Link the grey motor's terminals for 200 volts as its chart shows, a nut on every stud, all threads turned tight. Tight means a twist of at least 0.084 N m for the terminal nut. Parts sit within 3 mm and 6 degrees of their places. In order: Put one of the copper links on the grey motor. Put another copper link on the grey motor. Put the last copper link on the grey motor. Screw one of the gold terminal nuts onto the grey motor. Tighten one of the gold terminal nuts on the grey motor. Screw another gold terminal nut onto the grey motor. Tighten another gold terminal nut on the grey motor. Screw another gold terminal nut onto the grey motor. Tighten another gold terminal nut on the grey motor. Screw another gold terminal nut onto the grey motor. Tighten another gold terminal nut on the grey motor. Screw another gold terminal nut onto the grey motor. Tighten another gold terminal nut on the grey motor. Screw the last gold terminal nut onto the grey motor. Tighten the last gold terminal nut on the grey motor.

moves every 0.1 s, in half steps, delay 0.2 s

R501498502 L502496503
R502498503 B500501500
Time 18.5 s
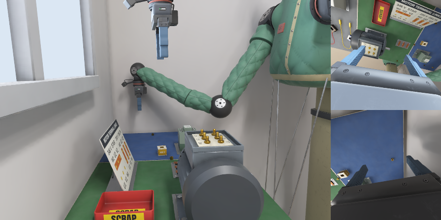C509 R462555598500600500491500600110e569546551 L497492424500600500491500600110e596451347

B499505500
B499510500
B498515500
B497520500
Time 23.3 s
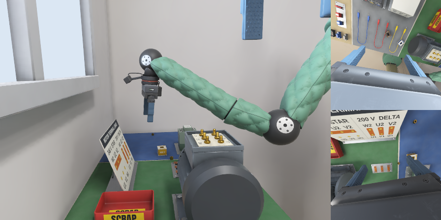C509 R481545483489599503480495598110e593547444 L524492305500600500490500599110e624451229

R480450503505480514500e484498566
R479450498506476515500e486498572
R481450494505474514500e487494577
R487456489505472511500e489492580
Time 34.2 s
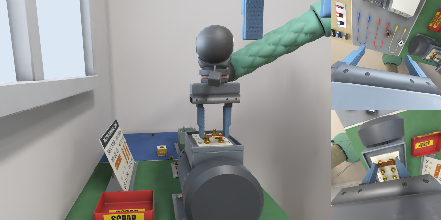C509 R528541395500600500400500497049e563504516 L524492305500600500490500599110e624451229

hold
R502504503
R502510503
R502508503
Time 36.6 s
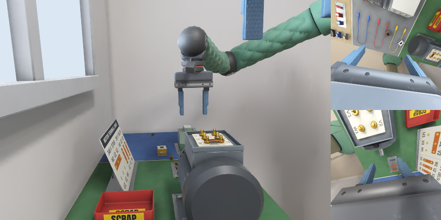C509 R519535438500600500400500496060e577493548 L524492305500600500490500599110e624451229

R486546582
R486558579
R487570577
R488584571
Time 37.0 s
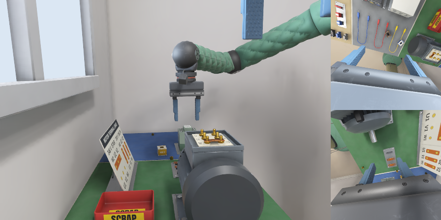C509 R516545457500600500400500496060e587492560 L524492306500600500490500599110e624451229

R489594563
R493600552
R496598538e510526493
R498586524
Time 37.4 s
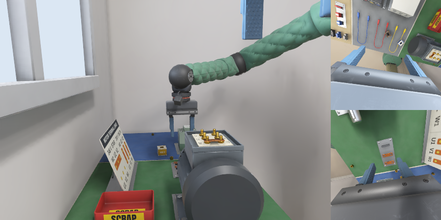C509 R513564471500600500400500496060e595494566 L524492306500600500490500599110e624451229

R499570513
R502550506
R502534503
R500516503
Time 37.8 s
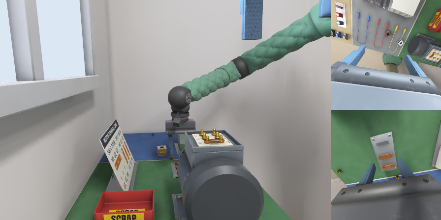C509 R512582476500600500400500496060e598499566 L524492306500600500490500599110e624451229

hold
hold
R503496500
hold
hold
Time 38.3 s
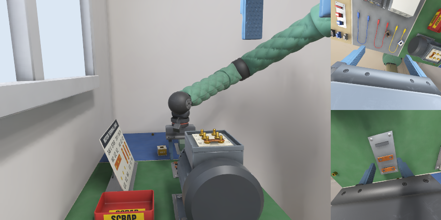C509 R512586476500600500400500496060e599501565 L524492306500600500490500599110e624451229

R502514499
R502530496
R502534496
R502530499
R503524500
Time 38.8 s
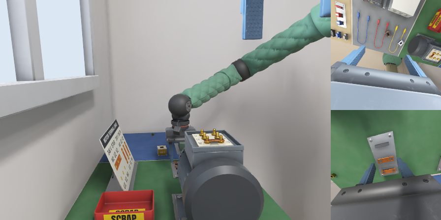C509 R512589476500600500400500496060e598502564 L524492306500600500490500599110e624451229

R503514500
R501506502
R501500502500500500483
hold
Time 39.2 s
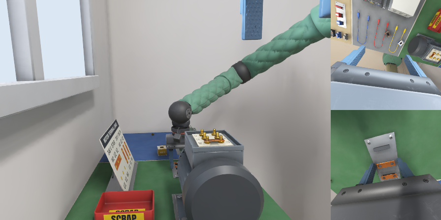C509 R512595475500600500400500496060e599505562 L524492306500600500490500599110e624451229

hold
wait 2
R501498502500500500492
hold
hold
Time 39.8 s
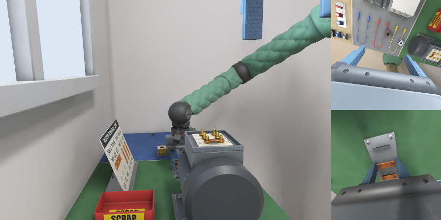C509 R512595476500600500400500496049e599505562 L524492306500600500490500599110e624451229

R502462499
R503424498
R504396495
R508392487e483466507
R506388478e477466502
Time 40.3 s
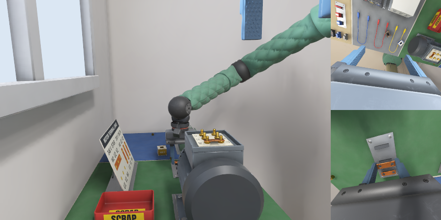C509 R512587475500600500400500496049e598502564 L524492306500600500490500599110e624451229

R509396471e474472495
R509404461500500500500
R510410453
R515418442
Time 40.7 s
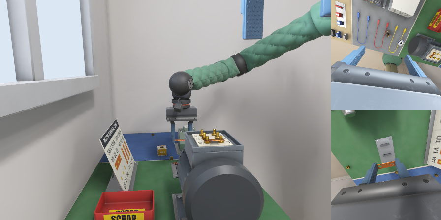C509 R513565471500600500400500496049e596494566 L524492306500600500490500599110e624451229

R517426433
R519432424
R520442419
R520454416
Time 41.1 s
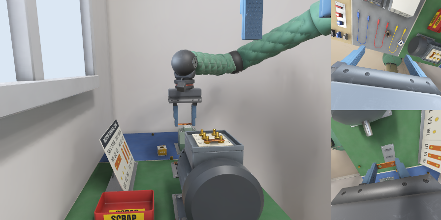C509 R516547459500600500400500497049e589492562 L524492306500600500490500599110e624451229

R523458406
R526466394
R528472383e439518406
R528486383e443520403
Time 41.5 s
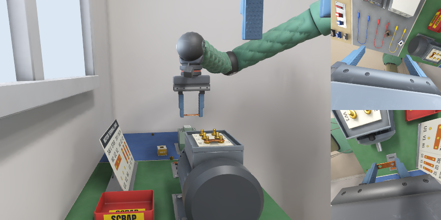C509 R520537440500600500400500497049e580494551 L524492305500600500490500599110e624451229

R526502394e455524409
R522512412
R517514438
R514520458
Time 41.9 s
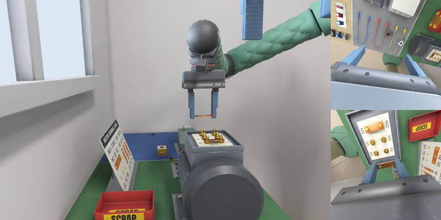C509 R525534415500600501400500497049e568498532 L524492305500600500490500599110e624451229

R509520476
R504510492
hold
hold
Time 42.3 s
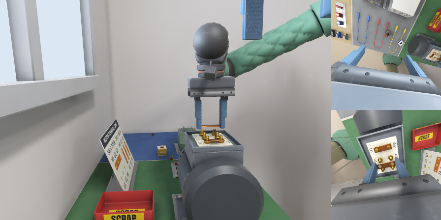C509 R527539404500600500400500497049e566502524 L524492305500600500490500599110e624451229

R503506500
R502514499
R503516500
R502512503
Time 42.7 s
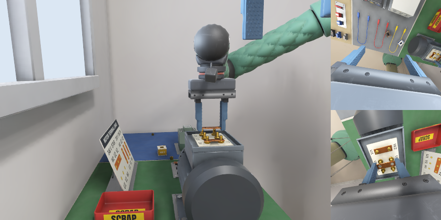C509 R528540404500600500400500497049e566502523 L524492305500600500490500599110e624451229

R502508503
hold
hold
hold
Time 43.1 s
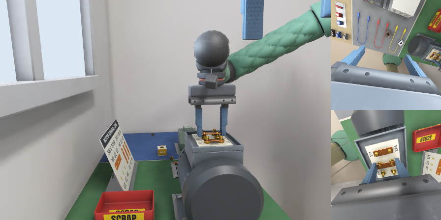C509 R528543404500600500400500497049e567504523 L524492305500600500490500599110e624451229

R501504502
R501510502
R502508503
R502508503498500501511
hold
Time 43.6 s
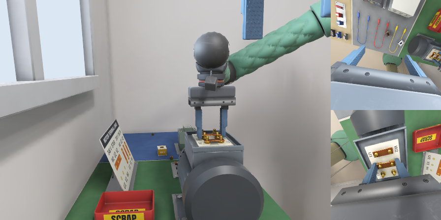C509 R527544403500600500400500497049e567504523 L524492305500600500490500599110e624451229

hold
hold
R501492502
R502460503
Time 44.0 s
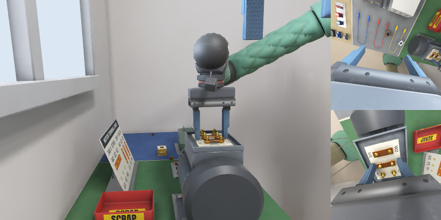C509 R528545404500600500400500496060e567504523 L524492305500600500490500599110e624451229

R502426503
R496400508
R488390514e469444495
R481394524e464410512
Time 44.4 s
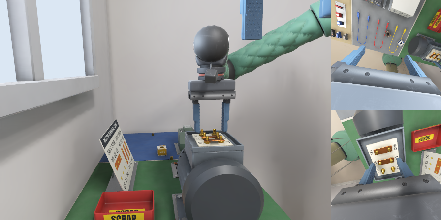C509 R527537404500600500400500496060e565502523 L524492305500600500490500599110e624451229

R473400535e464378529
R471414551e482400536
R470430564e500444534
R467446576e514468542
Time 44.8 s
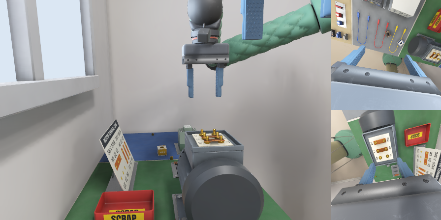C509 R523515408500600500400500496060e559482528 L524492305500600500490500599110e624451229

R466462585
R466480589
R469494592
R471508596
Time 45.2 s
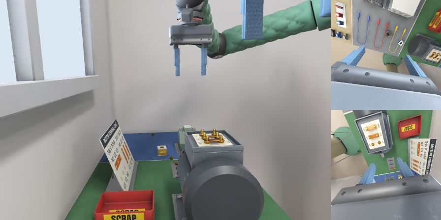C509 R515503424500600499400500496060e563473539 L524492306500600500490500599110e624451229

R472518597
R474532606
R479548610e547502554
R485566608
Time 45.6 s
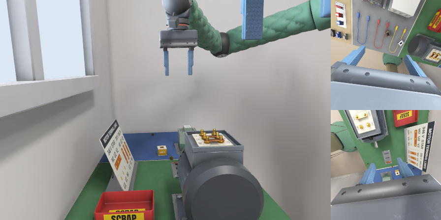C509 R509505444500600500400500497060e571471552 L524492305500600500490500599110e624451229

R492578600
R501594586
R506604575
R513614565
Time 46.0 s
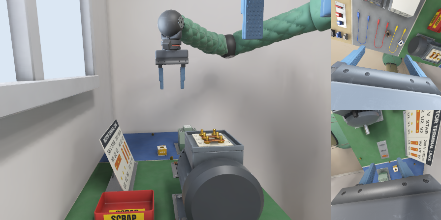C509 R505519467500600499400500496060e584472566 L524492306500600500490500599110e625451229

R518616551e529530513
R521622539e521532505
R521622532
R521624525
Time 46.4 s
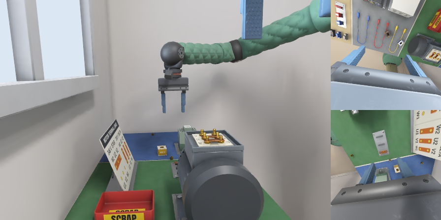C509 R507544481500600499400500496060e595478573 L524492306500600500490500599110e624451229

R517614517
R514598509e505554479
R512582506e501548477
R508558504
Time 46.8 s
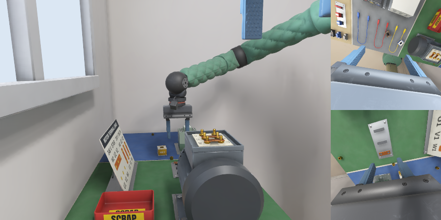C509 R511570486500600499400500497060e599486573 L524492306500600500490500599110e624451229

R504538502
R502518499
R502504499
hold
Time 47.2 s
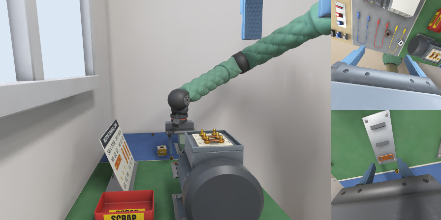C509 R512585488500600499400500497060e601493571 L524492306500600500490500599110e624451229

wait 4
R502496499
hold
hold
hold
R503512500
R501528502
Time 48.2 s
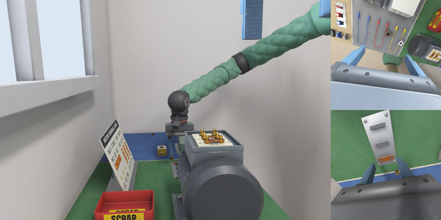C509 R512586487500600500400500496060e601493571 L524492306500600500490500599110e624451229

R501530502
R503524500
R503518500
R503514500
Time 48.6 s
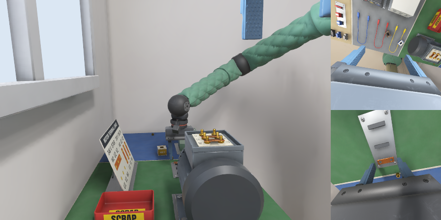C509 R512591487500600500400500497060e601495570 L524492306500600500490500599110e624451229

hold
R502500499500500500483
hold
hold
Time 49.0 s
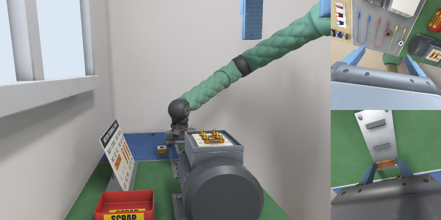C509 R512594487500600500400500497060e601497569 L524492306500600500490500599110e624451229

hold
hold
R503496500501500502492
hold
R501498502500500500500
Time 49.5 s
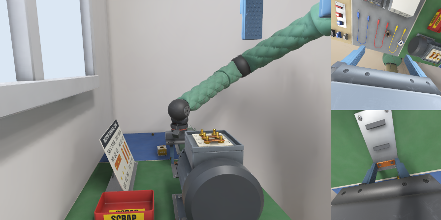C509 R512594487500600500400500497049e601497569 L524492306500600500490500599110e624451229

R501498502
R502492499
R502466499
R502436499
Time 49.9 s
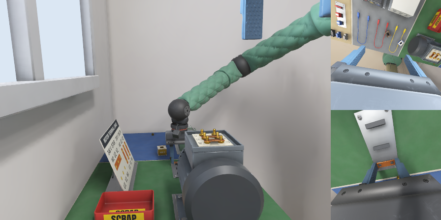C509 R512594487500600500400500497049e601497569 L524492306500600500490500599110e624451229

R504408495
R505392489e486464508
R507394482
R507404472
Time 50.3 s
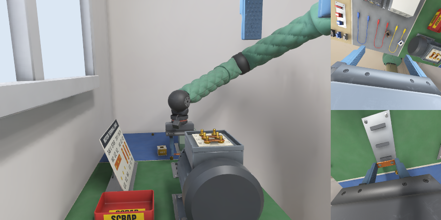C509 R512582487499600500400499496049e601492571 L524492306500600500490500599110e624451229

R510412466
R511414457
R512420449
R515428442
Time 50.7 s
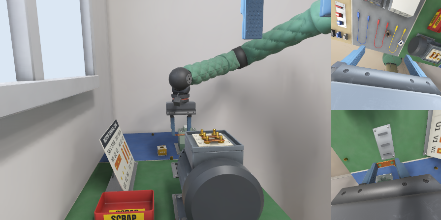C509 R513561481500600500400500496049e599486573 L524492306500600500490500599110e624451229

R516436434
R517444428e450498460
R518450420e448504453
R518456417e448512446
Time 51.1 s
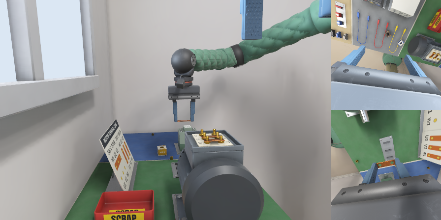C509 R516546469500600500400500497049e593484569 L524492306500600500490500599110e624451229

R521464410e445516439
R522468402
R526474394
R526480387
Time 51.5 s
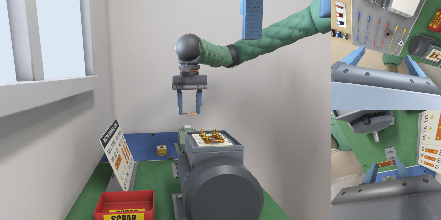C509 R519537450500600500400500497049e583485560 L524492306500600500490500599110e624451229

R525496395
R521508407
R519514424
R514514445
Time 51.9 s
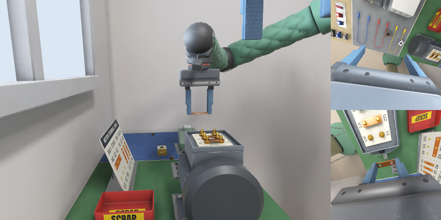C509 R524533427500600500400500497049e572490544 L524492305500600500490500599110e624451229

R511518465
R509518481
R505510494
hold
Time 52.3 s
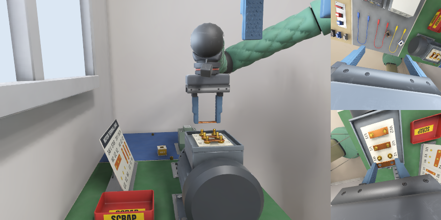C509 R527537414500600500400500497049e567494533 L524492305500600500490500599110e624451229

hold
R501498502
hold
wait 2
R501498504
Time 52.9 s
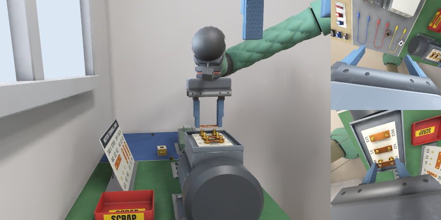C509 R527539412500600500400500497049e567495532 L524492305500600500490500599110e624451229

hold
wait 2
R504500502
R504506502
R502510503
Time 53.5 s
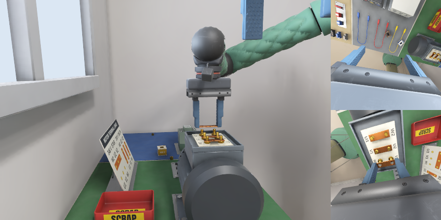C509 R527539413500600500400500497049e567495532 L524492305500600500490500599110e624451229

R502510503e497502492
R502506503e495498494
hold
hold
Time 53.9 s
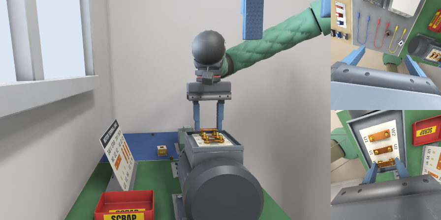C509 R527542413500600500400500497049e567496532 L524492305500600500490500599110e624451229

hold
R502506503
R502512503
hold
R502500503500500500511
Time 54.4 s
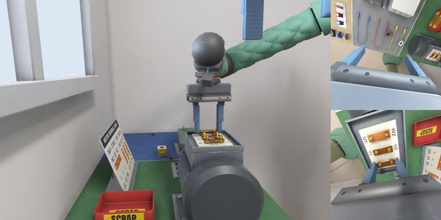C509 R527543413500600500400500496049e567496533 L524492305500600500490500599110e624451229

hold
hold
R503498500
R503494500
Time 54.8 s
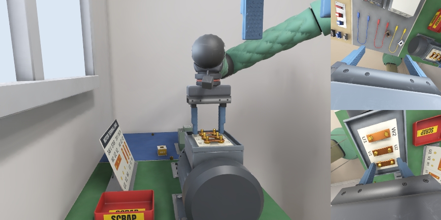C509 R527544413500600500400500497060e568496533 L524492305500600500490500599110e624451229

R502468506500502500500
R497442517500506500500
R488440551500514500500
R481454586500524500464
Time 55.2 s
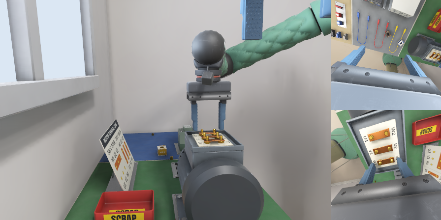C509 R527540413500600500400500498060e567495533 L524492305500600500490500599110e624451229

R479474600500526500500
R479490597500524500500
R477500594500524500500
R477502591500524500500
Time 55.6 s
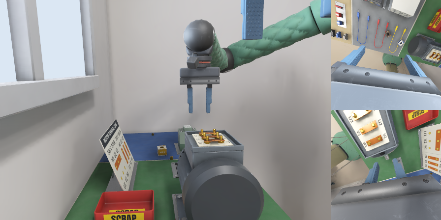C509 R523532430500600500401500514028e572490544 L524492306500600500490500599110e624451229

R477506591500524500500e536484548
R480510591500524500500
R480512591500522500500
R480516591500522500500
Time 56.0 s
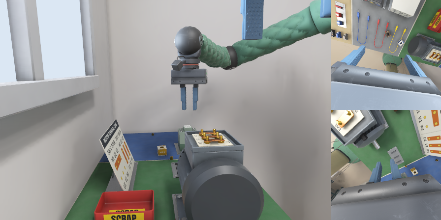C509 R518533450500600500405500532024e582486557 L524492305500600500490500599110e624451229

R479522590500524500500
R481530586500524500500
R479538590501526502500
R480546587501526502500
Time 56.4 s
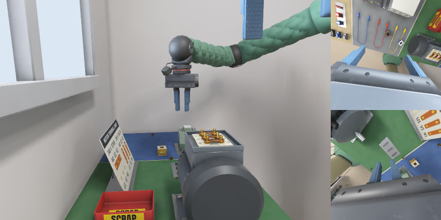C509 R513538470500600500412501548024e591484568 L524492306500600500490500599110e624451229

R479560590500528500500e526504518
R480574587500530500500
R483584575501528502500
R486592565501526502500
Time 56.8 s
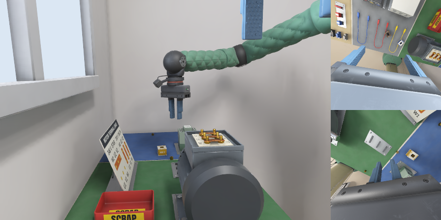C509 R508550489500600500424501565024e600483575 L524492306500600500490500599110e624451229

R489598553500524500500
R493596538500520500500
R497582522501514502500
R498568514501508502500e490528480
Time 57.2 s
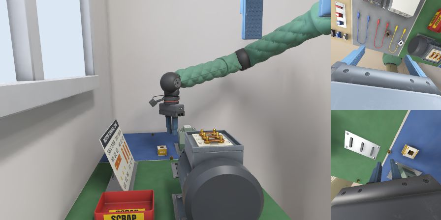C509 R505571502501600500438501578024e605488576 L524492306500600500490500599110e624451229

R500550507
R500530503501502502500
R502514499
hold
